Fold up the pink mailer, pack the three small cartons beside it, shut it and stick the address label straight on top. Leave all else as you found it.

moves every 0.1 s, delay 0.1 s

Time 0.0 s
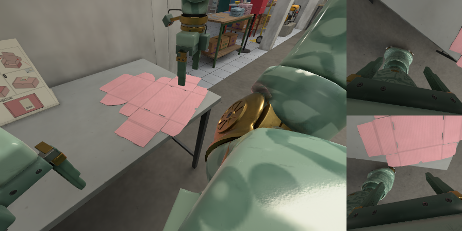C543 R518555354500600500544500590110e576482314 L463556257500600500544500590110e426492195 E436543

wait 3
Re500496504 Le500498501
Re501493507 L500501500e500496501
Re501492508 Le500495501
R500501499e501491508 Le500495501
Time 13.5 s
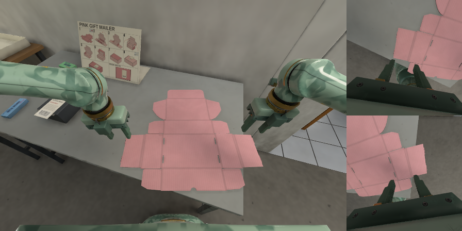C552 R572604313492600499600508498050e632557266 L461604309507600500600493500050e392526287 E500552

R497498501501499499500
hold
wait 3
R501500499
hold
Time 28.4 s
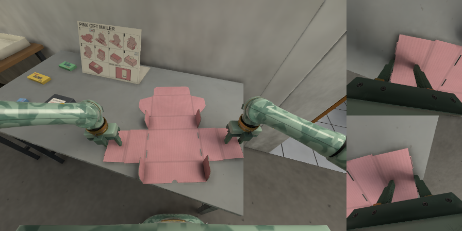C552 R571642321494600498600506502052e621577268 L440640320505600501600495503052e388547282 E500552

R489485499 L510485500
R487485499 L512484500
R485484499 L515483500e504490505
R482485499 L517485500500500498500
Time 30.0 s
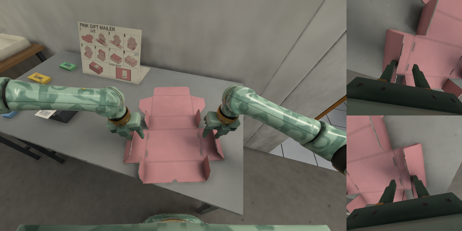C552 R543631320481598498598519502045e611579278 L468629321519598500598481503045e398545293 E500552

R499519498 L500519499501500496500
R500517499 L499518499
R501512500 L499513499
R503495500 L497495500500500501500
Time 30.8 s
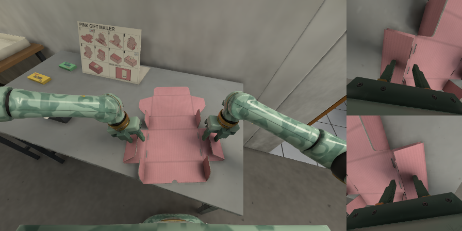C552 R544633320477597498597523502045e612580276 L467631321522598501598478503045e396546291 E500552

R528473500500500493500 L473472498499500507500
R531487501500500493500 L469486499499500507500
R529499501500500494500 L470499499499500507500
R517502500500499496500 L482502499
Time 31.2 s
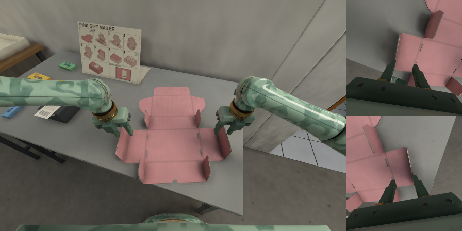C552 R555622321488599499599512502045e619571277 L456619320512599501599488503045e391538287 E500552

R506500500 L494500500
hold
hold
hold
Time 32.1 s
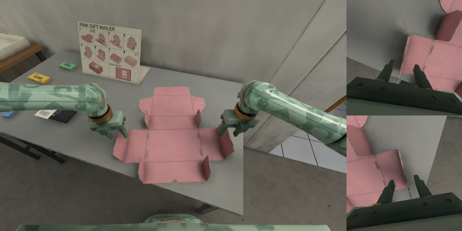C552 R561628321491600498600509503048e619573274 L450626320508600500600492503048e390541286 E500552

R495533499 L505532500
R497526499500500500460 L503526499500500500460
R499515499 L502515499500500500500
hold
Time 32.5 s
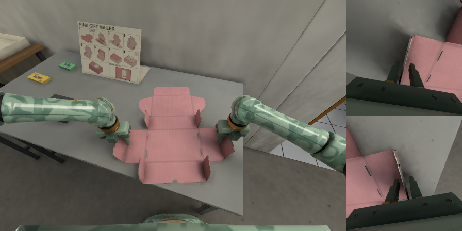C552 R559642321491600498600509502011e616580272 L452640320508600500600492503011e394549288 E500552

hold
R501502499 L498502500501500501500
R500497499501500495500 L499497500501500505500
R499490499501500490500 L501490500501500510500
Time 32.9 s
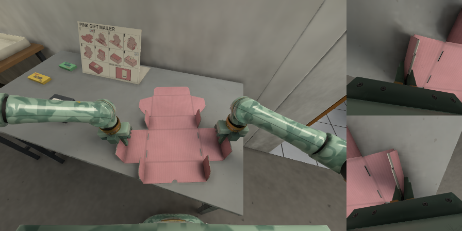C552 R558642321492600498600509503002e615581272 L453640320508600500600492503003e394549288 E500552

R495481500500500486500 L505480501500500514500e524480521
R490475500500500482500 L510475500499500518500
R485474500500500482500 L515474500499500519500
R482477499500500484500 L518476500499501516500
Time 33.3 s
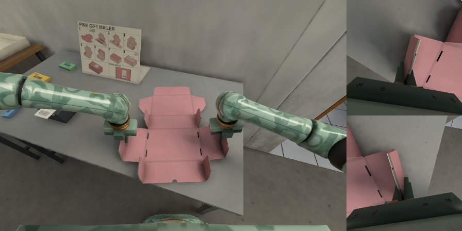C552 R556634321517598499598483503002e610577281 L455632320482598500598518504003e404542297 E500552

R487485499500500490500 L513485500500501509500
R495496500500499499537 L505496500500500501537
R505507499500500510500 L495507499501500491500
R513511499500500516525 L487512499501501484538
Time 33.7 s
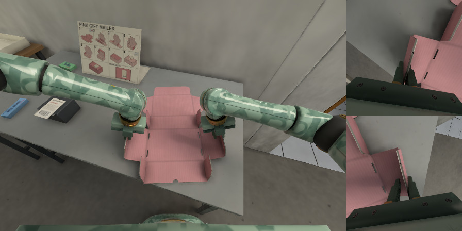C552 R553630321528596499596472503035e602571290 L458627321472596499596528503023e417536303 E500552

R512500499500500516500 L487501498501501484500
R507483500500500513500e521498483 L492484499501500487500
R503466500500500508500 L498466500500500492500
R500459500500500503500 L501458499500500496500
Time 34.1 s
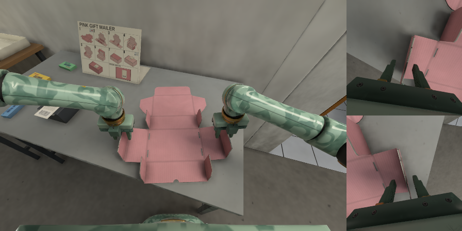C552 R557627321506600499600494503045e612574280 L454625320493600501600507503045e400538294 E500552

R499472500500500501500 L501472499
L500491499
hold
hold
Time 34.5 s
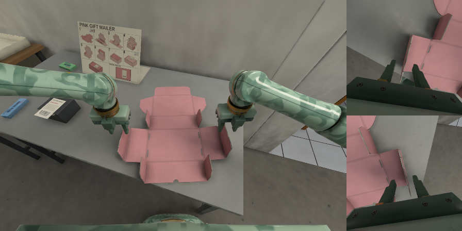C552 R557617321505600499600495503045e615568282 L454615320495600501600505503045e397532291 E500552

R495500498505500501495 L508500501499512500540
R489501497511500501500 L516500502499525500540
R487501497514500501500 L519500503499529500540
R487501497514499502500 L519500502499529499500
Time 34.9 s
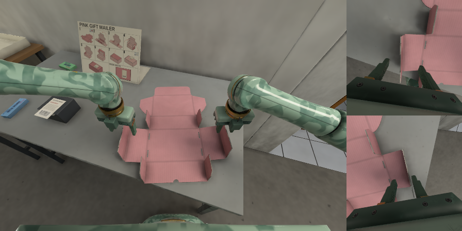C552 R555617320504600507600496503040e615569281 L458615321495600501599505484077e399533293 E500552

R487500497514499502500 L518500502499529499500
R487500497514500502500 L518500502500529499500
R488502497513500502500 L519500503500529499500
R488502496513499501500 L518501503499529499500
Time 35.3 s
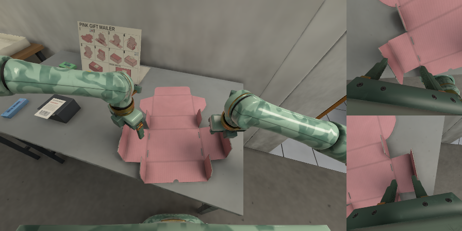C552 R548618319501595531600498503040e615574278 L467615322497600502578503438086e404535297 E500552

R489502496514499501500 L518501502499529499500
R490504495513500502500 L518500502500529499500
R489510490507500501500 L518500501500529500500
R489515486 L519501501499529500500
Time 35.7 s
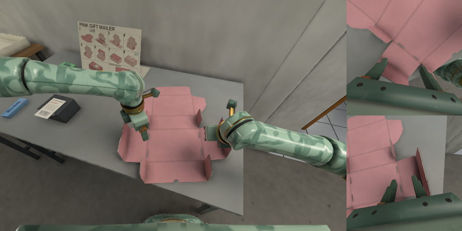C552 R543620317499588548600500503040e614580274 L475615323498600501543502410086e410539300 E500552

R490519484 L519504500499528499500
R492521483 L521508496500524499500
R493522482 L529518488500514499500
R494521483 L536527481
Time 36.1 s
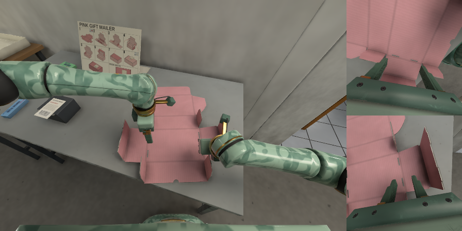C552 R539629310499588548600500503040e611586271 L485619322499600501505501400086e417543303 E500552

R497513490 L524519486
L508506495501500500500
hold
hold
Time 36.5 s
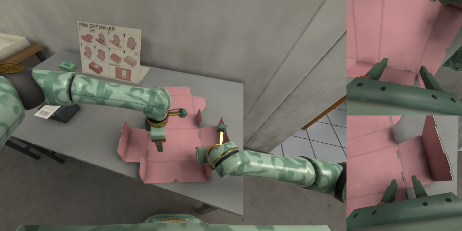C552 R538633306499588548600500503040e610590268 L493625318499600501503501400086e426548305 E500552

R501503486 L500503497
R501507472 L500506495
R501506470501500500500 L500508494
R501504474 L500508494
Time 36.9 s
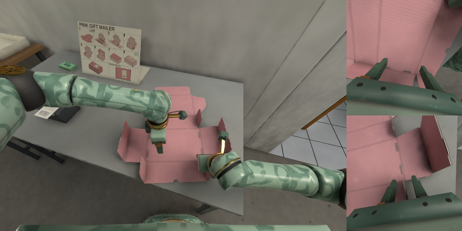C552 R538635299498588548600500503040e610591265 L493627317499600501504501400086e426549305 E500552

R501504476 L500508494
R500503478500500500460 L500508495
R500501486 L500508494
R500500495499500500500 L500507494
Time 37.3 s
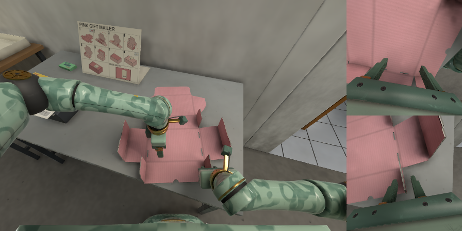C552 R538636289498587549600500503020e611595258 L493631314499600501504501400086e426552305 E500552

R501499497496500500500 L500507495
R501497494492500500500 L500508495
R500496488489500499500 L500508494
R500495484487500499500 L500508494
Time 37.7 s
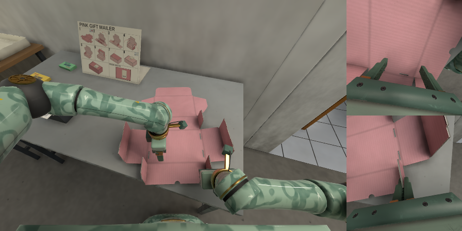C552 R538635286498591542600500503002e611595258 L493635312499600501504501400086e426554304 E500552

R500495483486499500500e497499506 L500512497
R500496484486499500500e498497509 L500515499
R500496487487500499500 L500515500
R500496492487500499500 L500511500
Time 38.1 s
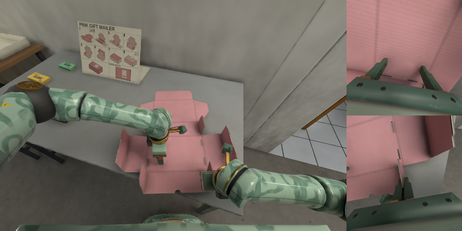C552 R539633279499597523600500504002e610595260 L493640311499600501504501400086e427558303 E500552

R500497500482500499500 L500507499
R500496507478500499500 L500504500500500500500
R500495510478500500500
R499495511478500500500
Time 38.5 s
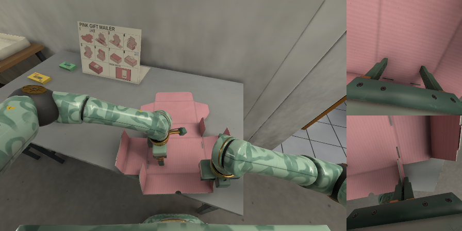C552 R539631280501600495600499504003e608591268 L493643311500600500504500400086e427560303 E500552

R499496512478500500500
R498497513478501499500e489491519
R498499513479501499500
R498500513480501500500
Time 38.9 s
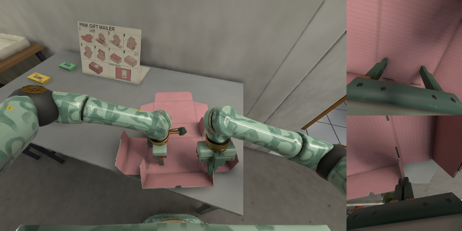C552 R539630285502592461600499504002e605585278 L493643311499600500504500400086e427560303 E500552

R499502513480501500500
R498504513480501500500 L500501500
R498506513480501500500 L500492500
R498507511482501500500e478491517 L499479500501500500494
